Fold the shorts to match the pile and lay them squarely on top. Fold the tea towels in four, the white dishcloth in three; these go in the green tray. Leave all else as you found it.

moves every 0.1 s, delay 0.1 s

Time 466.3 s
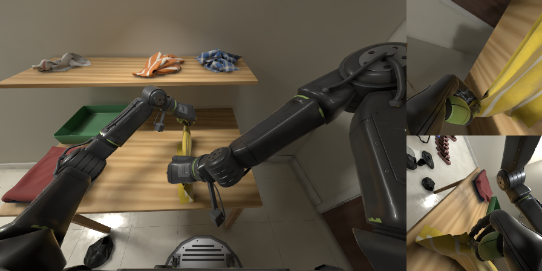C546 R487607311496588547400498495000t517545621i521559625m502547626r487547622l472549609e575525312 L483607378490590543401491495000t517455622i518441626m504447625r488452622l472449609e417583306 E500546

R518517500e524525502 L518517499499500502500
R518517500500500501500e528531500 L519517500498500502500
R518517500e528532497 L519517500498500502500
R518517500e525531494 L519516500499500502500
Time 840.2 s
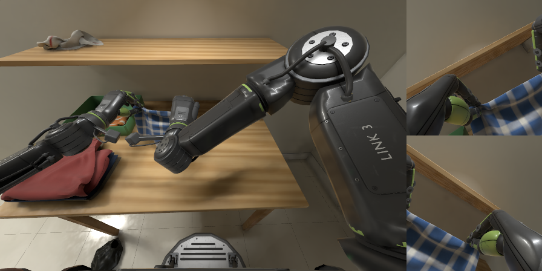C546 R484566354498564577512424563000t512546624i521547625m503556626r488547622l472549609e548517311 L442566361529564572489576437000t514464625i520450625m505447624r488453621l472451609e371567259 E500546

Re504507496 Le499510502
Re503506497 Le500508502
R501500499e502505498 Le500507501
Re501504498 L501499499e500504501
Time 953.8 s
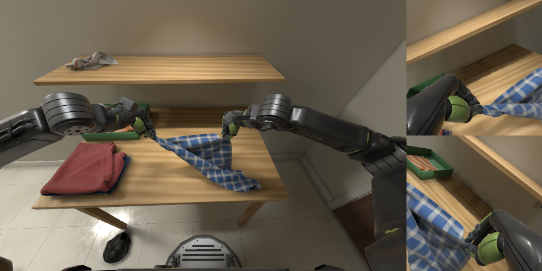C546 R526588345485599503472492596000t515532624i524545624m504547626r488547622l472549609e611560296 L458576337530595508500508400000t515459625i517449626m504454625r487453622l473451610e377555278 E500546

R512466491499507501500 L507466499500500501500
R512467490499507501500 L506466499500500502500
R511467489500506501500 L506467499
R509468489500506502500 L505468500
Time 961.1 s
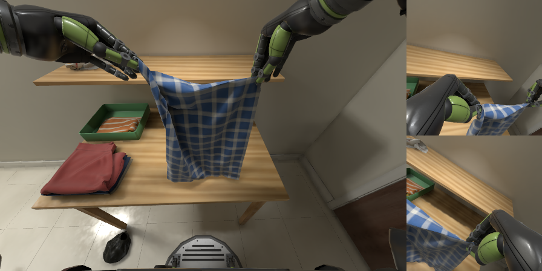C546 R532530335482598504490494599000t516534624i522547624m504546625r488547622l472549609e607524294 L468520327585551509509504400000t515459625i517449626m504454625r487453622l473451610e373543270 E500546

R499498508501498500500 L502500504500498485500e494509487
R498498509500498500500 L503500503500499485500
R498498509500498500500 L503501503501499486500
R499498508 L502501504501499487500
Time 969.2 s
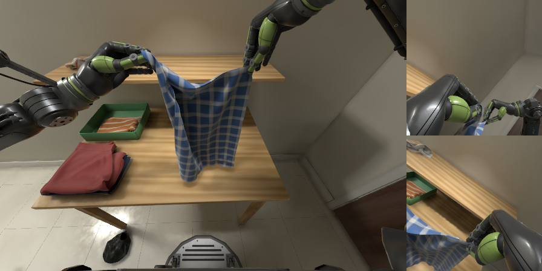C546 R531529346482598504483493598000t516534624i522547624m504545625r488547622l472549609e604525297 L470519335599490493498542409000t515458625i517449626m504454625r487453622l473451610e371549264 E500546

L500497498516498505500
L500498498516498505500
L500498498516499506500
L501498498517499506500
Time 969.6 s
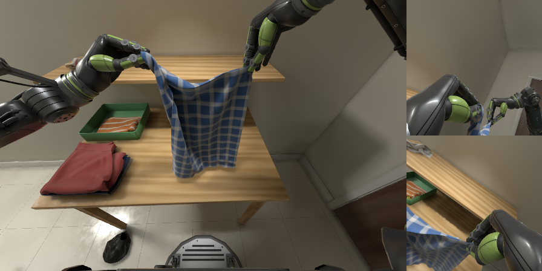C546 R530529346482598504483493598000t516534624i522547624m504545625r488547622l472549609e604525297 L470519335600500495496563422000t515459625i517449626m504454625r487453622l473451610e371549266 E500546

L501498498517498506500
L500498498517498506500
L501498497517498506500
L501498497517498506500
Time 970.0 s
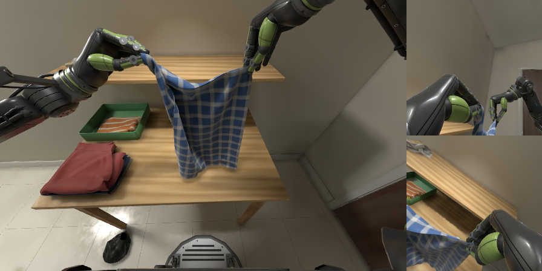C546 R530529346482598504483493598000t516534624i522547624m504545625r488547622l472549609e604525297 L470519334599511499490580441000t515458625i517449626m504454625r487453622l473451610e372549267 E500546

L501498498517499506500
L501498498517497506500e501495502
L501498497516495507500
L501498497516495508500
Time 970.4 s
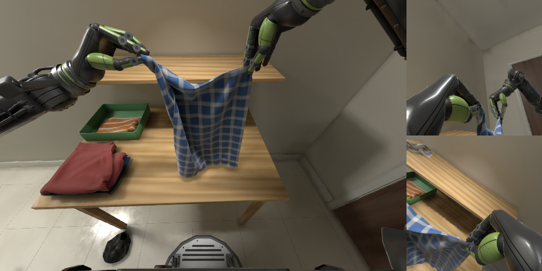C546 R530529346482598504483493598000t516534624i522547624m504545625r488547622l472549609e604525297 L470520334598520507484591463000t515458624i517449626m504454625r487453622l473451610e372548268 E500546

L501498497515495508500
L501498497516495507500
L501498497516495507500
L502499498516495508500
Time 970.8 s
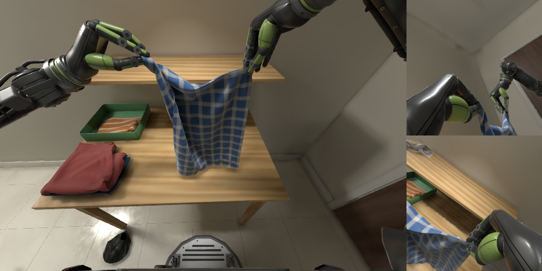C546 R531530346482598504483493598000t516534624i522547624m504545625r488547622l472549609e604525297 L470520334594528521475596484000t515458624i517449626m504454625r487453622l473451610e372547267 E500546

L502499497516496508500
L502499497516496507500
L501498497516496507500
L501499497516496508500
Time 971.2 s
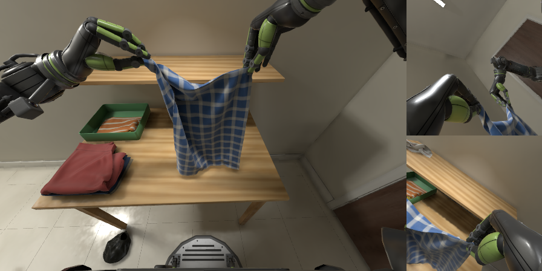C546 R531530346482598504483493598000t516534624i522547624m504545625r488547622l472549609e604525297 L470520334588532534464593505000t515458624i517449626m504454625r487453622l473451610e372547267 E500546

L501499497516496508500
L502499498516496507500
L502499498516496507500
L502499498516496508500
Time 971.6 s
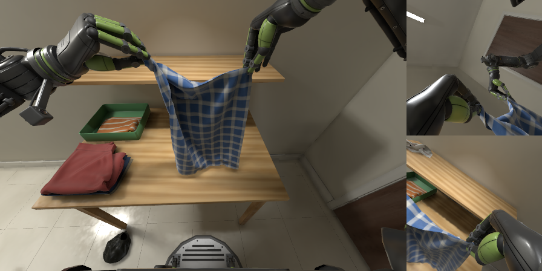C546 R530530346482598504483493598000t516534624i522547624m504545625r488547622l472549609e604525297 L470520334582531548453585525000t515458624i517449626m504454625r487453622l473451610e371546266 E500546

L501499498515497507500
L501499498509498504500
hold
hold
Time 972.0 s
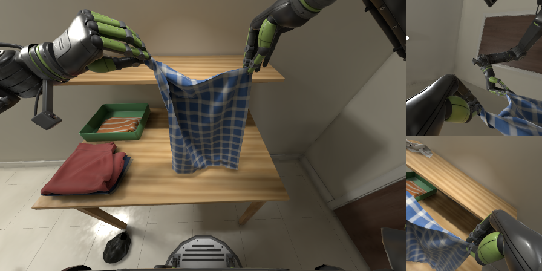C546 R530530346482598504483493598000t516534624i522547624m504545625r488547622l472549609e604525297 L470520334577529557445575537000t515458624i517449626m504454625r487453622l473451610e371546266 E500546

hold
L501500498507499503500
L502500498514497507500
L502499498516497508500
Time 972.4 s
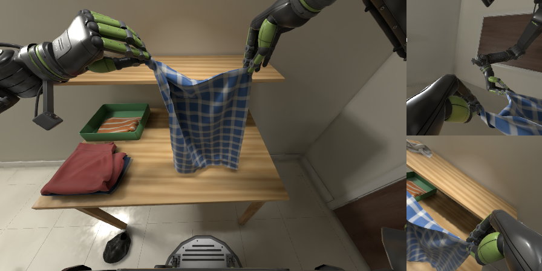C546 R530530346482598504483493598000t516534624i522547624m504545625r488547622l472549609e604525297 L470520334576527560442570541000t515458624i517449626m504454625r487453622l473451610e371546265 E500546

L502499497516497508500
L502500497515497507500
L501500498515497507500
L501501499516497508500
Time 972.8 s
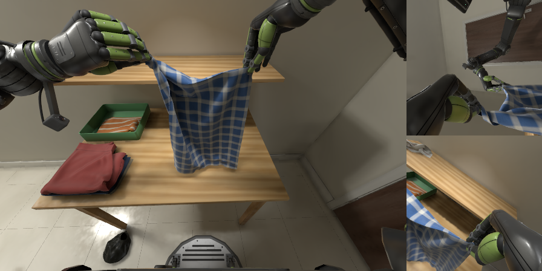C546 R530530346482598504483493598000t516534624i522547624m504545625r488547622l472549609e604525297 L470520334570520569433552553000t515458624i517449626m504454625r487453622l473451610e371545265 E500546

L501500499516498508500
L501500498516498508500
L501500498515498508500
L501500498515497507500
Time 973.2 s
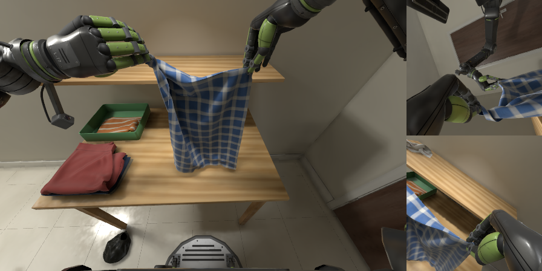C546 R531530346482598504483493598000t516534624i522547624m504545625r488547622l472549609e604525297 L470520334565511575426529560000t515458624i517449626m504454625r487453622l473451610e371545265 E500546

L501500499516498507500
L501500499516498508500
L502500499515498508500
L501500499515498508500
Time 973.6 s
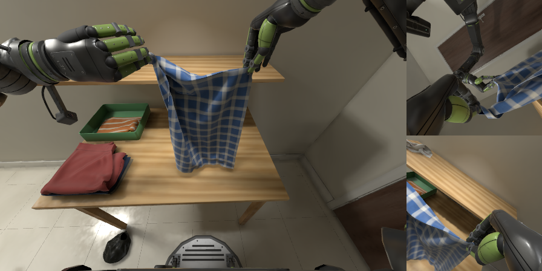C546 R531530346482598504483493598000t516534624i522547624m504545625r488547622l472549609e604525297 L470520334562500579421506562000t515458624i517449626m504454625r487453622l473451610e371545264 E500546

L501500499515498508500
L501500499515498508500e500496498
L501500499515499507500
L501500499515499508500
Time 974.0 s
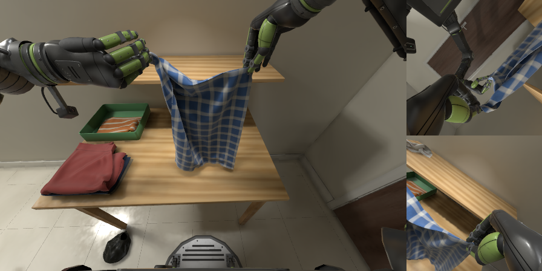C546 R531529346482598504483493598000t516534624i522547624m504545625r488547622l472549609e604525297 L470520334560488579420482558000t515458624i517449626m504454625r487453622l473451610e371544263 E500546

L501501499514499508500
L501500499514499508500
L501500499515498508500
L501500499515499508500
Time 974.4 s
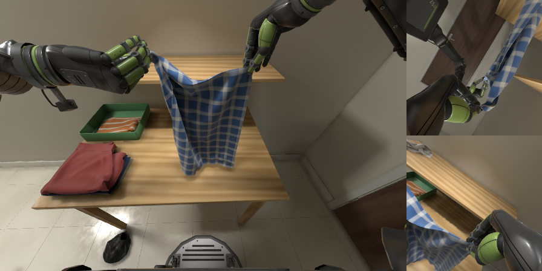C546 R531529346482598504483493598000t516534624i522547624m504545625r488547622l472549609e604525297 L470520334561478576423460550000t515458624i517449626m504454625r487453622l473451610e371544263 E500546

L500500499514499508500
L500500500514499508500
L501499500515499508500
L501500500514499508500
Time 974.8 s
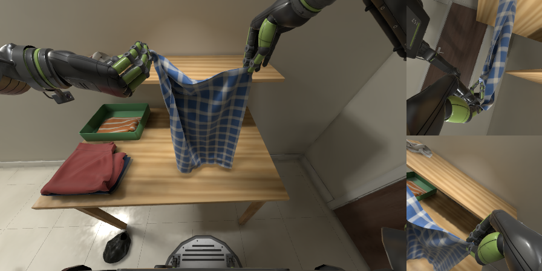C546 R530529346482598504483493598000t516534624i522547624m504545625r488547622l472549609e604525297 L470520335563469571428441538000t515458624i517449626m504454625r487453622l473451610e371544263 E500546

L500500499514499508500
L500499499514499508500
L500499500514499508500
L501500500514499508500
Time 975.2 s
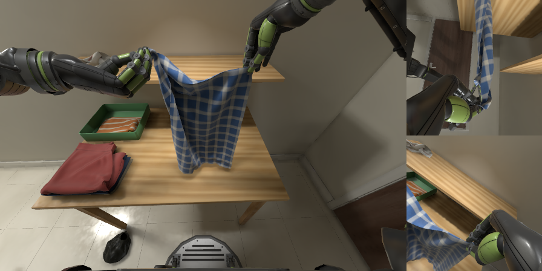C546 R530529346482598504483493598000t516534624i522547624m504545625r488547622l472549609e604525297 L470520335566463566435428524000t515458624i517449626m504454625r487453622l473451610e370544262 E500546

L501500500513500508500
L500499499508500505500
hold
hold
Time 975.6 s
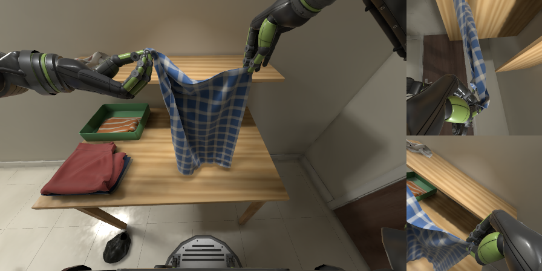C546 R530529346482598504483493598000t516534624i522547624m504545625r488547622l472549609e604525297 L470520335569459559443418510000t515458624i517449626m504454625r487453622l473451610e370544262 E500546

hold
L501499500506500504500
L500499500513499507500
L500499500514499508500
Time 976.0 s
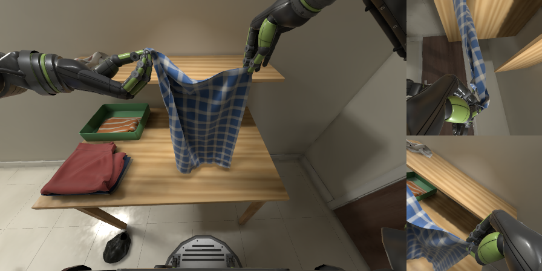C546 R530529346482598504483493598000t516534624i522547624m504545625r488547622l472549609e604525297 L470520335571458557446416504000t515458624i517449626m504454625r487453622l473451610e370544262 E500546

L500499499514500509500
L501499499514500509500
L501499500514499509500
L500499500514499509500
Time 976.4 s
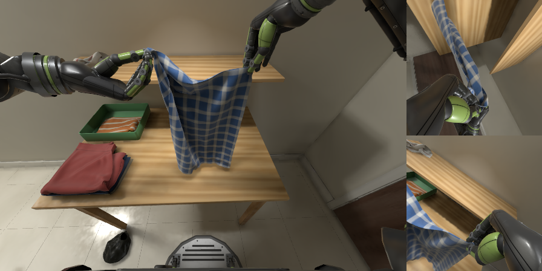C546 R530529346482598504483493598000t516534624i522547624m504545625r488547622l472549609e604525297 L470520335576456548458410485000t515458624i517449626m504454625r487453622l473451610e370544262 E500546

L500499500514500509500e500496498
L500499500513500509500
L500498499513499509500
L500498499514499509500
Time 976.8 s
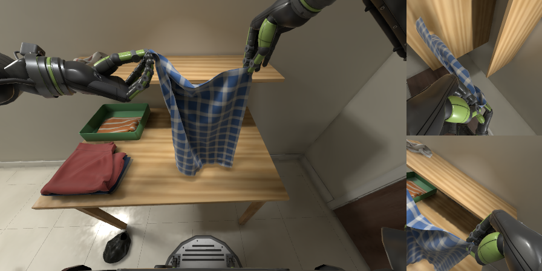C546 R530530346482598504483493598000t516534624i522547624m504545625r488547622l472549609e604525297 L470520335582458539471411466000t515458624i517449626m504454625r487453622l473451610e370544262 E500546

L500498500514500509500
L500499500513500509500
L500498500513499509500
L500498499513499509500
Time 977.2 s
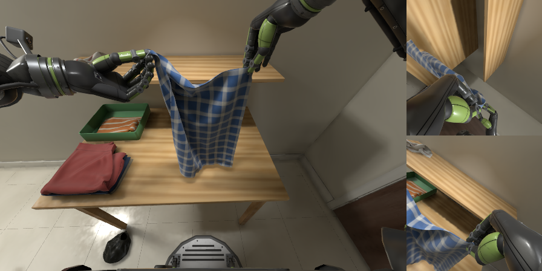C546 R531530346482598504483493598000t516534624i522547624m504545625r488547622l472549609e604525297 L470520335587463532483416448000t515458624i517449626m504454625r487453622l473451610e370544262 E500546

L500498499514500509500
L500498499514500509500
L501498500513499509500
L501498500513499510500
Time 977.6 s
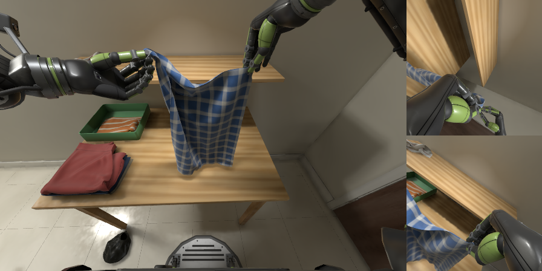C546 R531530346482598504483493598000t516534624i522547624m504545625r488547622l472549609e604525297 L470520335592470525495428431000t515458624i517449626m504454625r487453622l473451610e370544262 E500546

L500498499513500510500
L500498499513500510500
L500498499513499510500
L501498499513499510500
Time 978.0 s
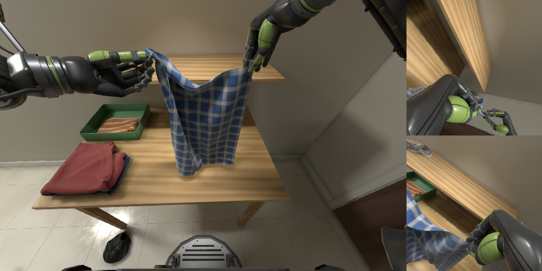C546 R531530346482598504483493598000t516534624i522547624m504545625r488547622l472549609e604525297 L470520335596480521506443418000t515458624i517449626m504454625r487453622l473451610e370544262 E500546

L501498499513500510500
L501498499513500510500
L500497499513499510500
L500497499513499510500
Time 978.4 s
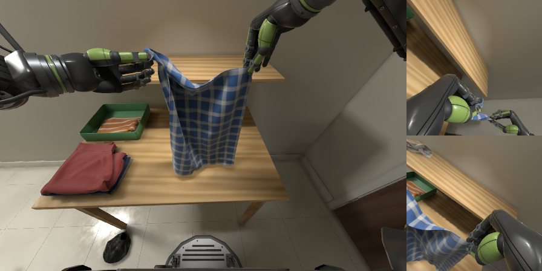C546 R530530346482598504483493598000t516534624i522547624m504545625r488547622l472549609e604525297 L470520335598491518514462409000t515458624i517449626m504454625r487453622l473451610e370544262 E500546

L501498499513499510500
L501498499513499510500
L501498498513500510500
L501497498513500510500
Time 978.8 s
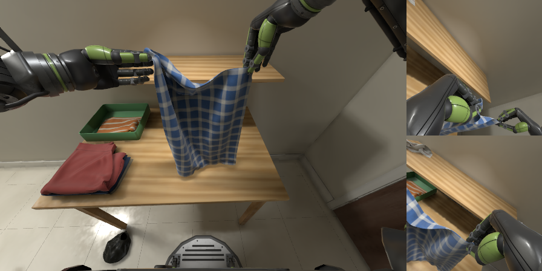C546 R530530346482598504483493598000t516534624i522547624m504545625r488547622l472549609e604525297 L470520335598503519519483403000t515458624i517449626m504454625r487453622l473451610e370544262 E500546

L500497499512499510500
L501498499507499506500
hold
hold
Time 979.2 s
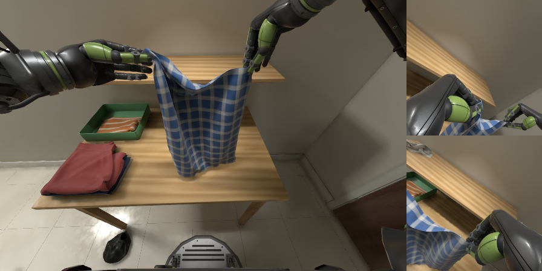C546 R530530346482598504483493598000t516534624i522547624m504545625r488547622l472549609e604525297 L470520335597511521521499402000t515458624i517449626m504454625r487453622l473451610e370543262 E500546

hold
hold
hold
hold
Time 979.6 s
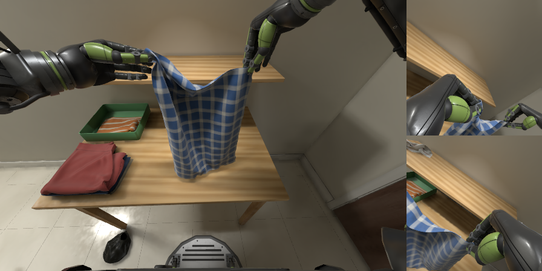C546 R530530346482598504483493598000t516534624i522547624m504545625r488547622l472549609e604525297 L470520335597511521521499402000t515458624i517449626m504454625r487453622l473451610e370544262 E500546

R502499496 L499498497500501505500
R503499493500501500500 L499498496499502509500
R503498492 L500497495499503510500e501492501
R503498492500501500500 L500497494499503510500
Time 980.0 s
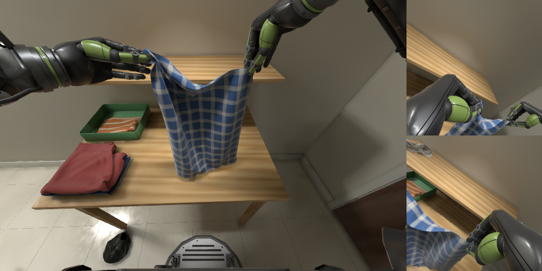C546 R531530344482598504484493598000t516534624i522547624m504545625r488547622l472549609e605525296 L470520335596520519519499402000t515458624i517449626m504454625r487453622l473451610e371542262 E500546

R503499491499502500500 L499497494499503511500
R503499491499502500500 L499497494499503511500
R503499491 L499497494499503511500
R503499490500502500500 L500497494499504512500
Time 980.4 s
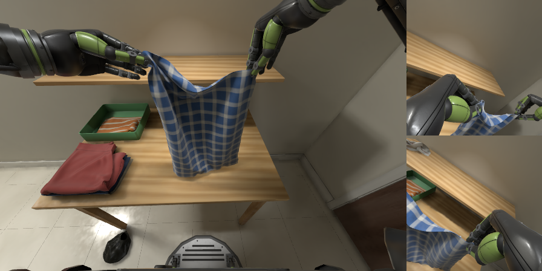C546 R532529341482598504486494599000t516534624i522547624m504545625r488547622l472549609e606524295 L469520332593535514515500401000t515458624i517449626m504454625r487453622l473451610e372539264 E500546

R504499489 L500497494499504513500
R504500489499502500500 L499497493498504514500
R504500489499502500500 L499497492498504514500
R503499488500502500500 L499496493499504514500
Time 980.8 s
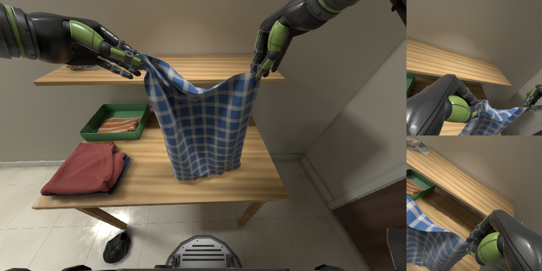C546 R533530337482598503489495599000t516534624i522547624m504545625r488547622l472549609e607524294 L468520330584553508509500400000t515458624i517449626m504454625r487453622l473451610e374534268 E500546

R503499488500502500500 L499497493499503515500
R503499488499502500500 L500497492500502515500
R503499488499502500500 L500497492500501515500e508482506
R503500488 L500497492500501515500
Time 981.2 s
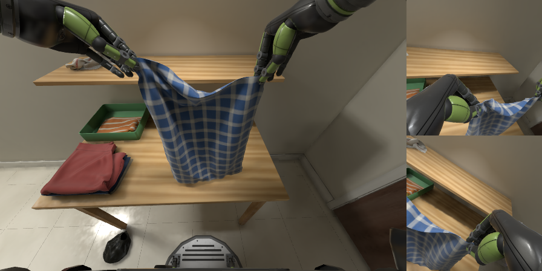C546 R534529332482598503492495600000t516534624i522547624m504545625r488547622l472549609e609523292 L467519327570571504505501400000t515458624i517449626m504454625r487453622l473451610e377528272 E500546

R503500487500502500500 L500498492500501515500
R503500488 L500499492501501514500
R502499489499502500500 L500499493501501513500
R502499489 L500498493500501513500
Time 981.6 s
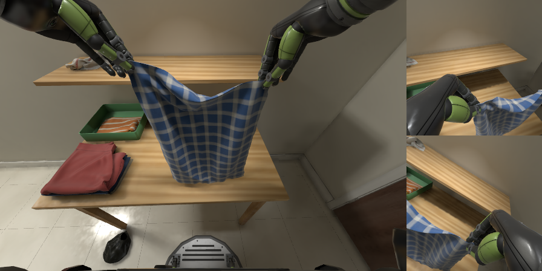C546 R535530327482598504495495600000t516534624i522547624m504545625r488547622l472549609e610523291 L466520324553584504504502400000t515458624i517449626m504454625r487453622l473451610e381521275 E500546

R502500489500501499500 L499499493500501513500
R502500490500502500500 L500499493500501512500
R502500490499502500500 L500499493500501511500
R502500490e503496494 L500499494501501511500
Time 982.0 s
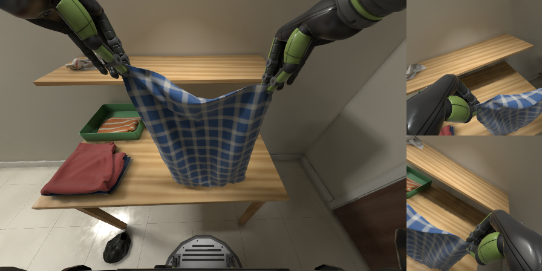C546 R536530323482598504498496600000t516534624i522547624m504545625r488547622l472549609e611522289 L465520321537593503502502400000t515458624i517449626m504455625r487453622l473451610e385516277 E500546

R501500490500501500500e503494492 L500499494501501511500
R501500491e503495493 L500498494500500509500
R501499494500501500500 L500499496500500505500
L500499498
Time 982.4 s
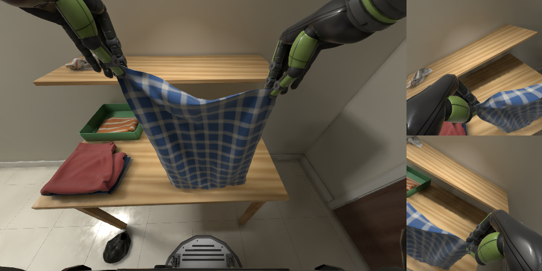C546 R536530319482598504499496600000t516534624i522547624m504545625r488547622l472549609e612520287 L464520319523597503501503400000t515458624i517449626m504455625r487453622l473451610e388512278 E500546

hold
hold
hold
hold
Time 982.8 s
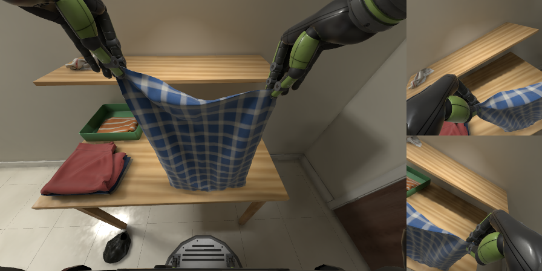C546 R537530319483598503500496600000t516534624i522547624m504545625r488547622l472549609e612520287 L464520319523597503501503400000t515458624i517449626m504455625r487453622l473451610e388512278 E500546

hold
R499499499
hold
hold
